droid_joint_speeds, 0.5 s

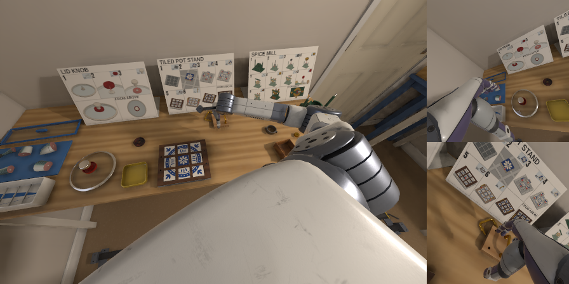R joints 26 59 -43 110 24 -74 70, 523 -354 83, 0 -1 -100, 90 -43 0, 84, tips 15 -3 124, 24 97 125, 6 97 125, -10 40 66, -21 39 59. L joints 91 60 -58 113 74 -97 47, 522 275 448, 0 0 -100, -100 0 0, 96, tips 15 12 123, 21 -106 124, 4 -106 125, -13 -107 122, -28 -104 102. Torso joints 783. Base. Head -35 57. Camera 107 -40 661, 44 -31 -84, -57 -82 0

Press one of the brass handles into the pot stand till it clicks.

[0.04, 0.13, 0.07, -0.28, 0.22, 0.25, -0.24, 0.12, 0.000, 0.000, 0.000, 0.000, 0.000, 0.000, 0.000, 0.000, 0.000, 0.000, 0.000, 0.000, 0.000, 0.000, 0.000, 0.00, 0.00, 0.00, 0.00, 0.00, 0.00, 0.00, 0.00, 0.000, 0.000, 0.000, 0.000, 0.000, 0.000, 0.000, 0.000, 0.000, 0.000, 0.000, 0.000, 0.000, 0.000, 0.000, 0.000, 0.000, 0.000, 0.000, 0.00, 0.00]
